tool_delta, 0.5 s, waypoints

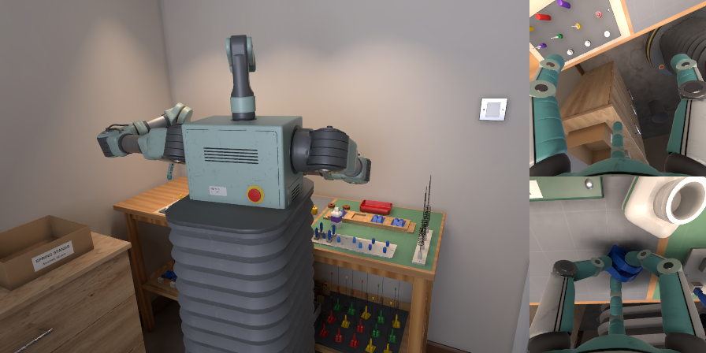R 77 622 1347, 0 100 0, 48 0 -88, 26, tips 0 -18 144, 21 8 145, -21 9 145. L -338 408 1425, 0 100 0, 93 0 -37, 142, tips 0 82 147, 71 -41 147, -71 -41 147. Base. Camera 1446, -1 30 96, 100 5 0

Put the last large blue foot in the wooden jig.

R510504431500500504485t500501500i490498496m510498496 L500500500500500500500 B500500500
